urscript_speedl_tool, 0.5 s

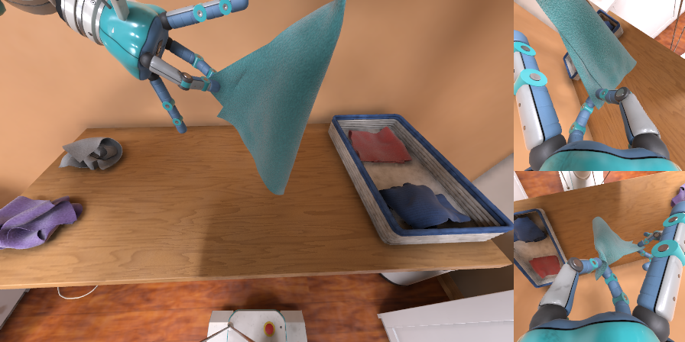R 79 0 222, -19 98 -1, -59 -11 80, 0, tips 0 -5 121, 98 0 106, 0 9 122, -97 0 107. L -61 113 267, 83 56 0, 1 -1 -100, 0, tips 0 2 120, 98 0 107, 0 -12 124, -99 0 106. Base. Head 0 48. Camera 354, 0 74 67, 100 0 0

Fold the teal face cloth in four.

speedl(in_tool([-0.010, -0.026, 0.023, -0.05, 0.07, 0.55]), a=5) # right
rq_move(255) # right
set_thumb([0.000, 0.000, 0.000]) # right
set_index([0.000, 0.000, 0.000]) # right
set_middle([0.000, 0.000, 0.000]) # right
set_ring([0.000, 0.000, 0.000]) # right
speedl(in_tool([0.004, 0.026, -0.031, -0.01, -0.28, 0.01]), a=5) # left
rq_move(255) # left
set_thumb([0.000, 0.000, 0.000]) # left
set_index([0.000, 0.000, 0.000]) # left
set_middle([0.000, 0.000, 0.000]) # left
set_ring([0.000, 0.000, 0.000]) # left
set_base([0.000, 0.000, 0.000])
set_head([0.00, 0.00])
